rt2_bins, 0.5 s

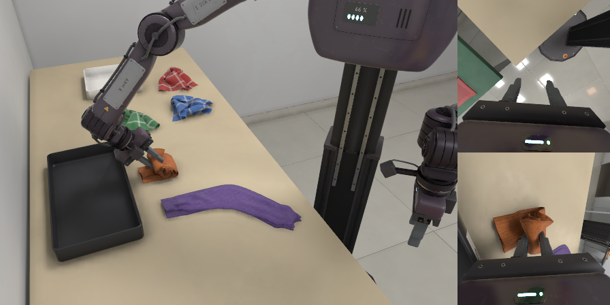R 139 -556 49, -43 44 -79, -56 56 62, 21. L 269 168 181, 0 1 -100, -100 0 0, 52. Base. Camera 942 28 803, -74 -31 -60, -39 92 0

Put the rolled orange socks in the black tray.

0 129 127 131 125 124 128 185 128 128 128 128 128 128 133 128 128 128
